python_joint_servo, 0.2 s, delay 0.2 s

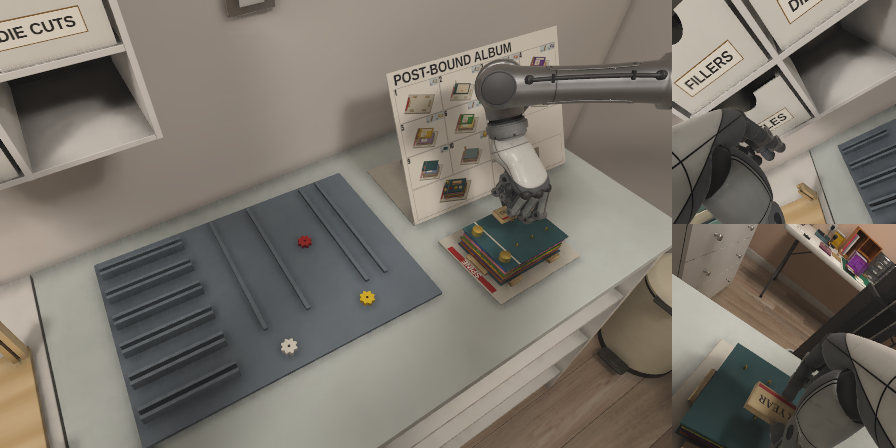R joints 40 68 -52 95 101 -102 -134, 485 -457 870, 4 1 -100, -97 24 -4, 12, tips 17 31 122, 18 72 123, 7 47 74, -11 44 65. L joints 64 64 -48 117 58 -85 63, 673 250 1166, 0 0 -100, -100 0 0, 104, tips 9 10 133, 25 -112 135, 7 -113 135, -11 -113 131. Torso joints 788. Base. Camera 253 168 1473, 51 -44 -74, -65 -76 0
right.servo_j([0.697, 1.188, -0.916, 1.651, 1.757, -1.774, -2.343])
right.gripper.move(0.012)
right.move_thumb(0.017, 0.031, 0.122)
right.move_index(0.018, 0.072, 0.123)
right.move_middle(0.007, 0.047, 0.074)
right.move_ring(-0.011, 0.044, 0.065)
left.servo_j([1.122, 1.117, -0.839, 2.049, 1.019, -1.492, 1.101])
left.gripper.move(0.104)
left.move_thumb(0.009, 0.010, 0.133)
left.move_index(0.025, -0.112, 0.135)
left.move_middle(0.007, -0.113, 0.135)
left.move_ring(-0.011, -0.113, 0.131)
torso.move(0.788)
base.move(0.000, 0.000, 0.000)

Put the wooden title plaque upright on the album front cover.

right.servo_j([0.710, 1.170, -0.940, 1.632, 1.729, -1.814, -2.387])
right.gripper.move(0.000)
right.move_thumb(0.016, 0.034, 0.121)
right.move_index(0.018, 0.070, 0.123)
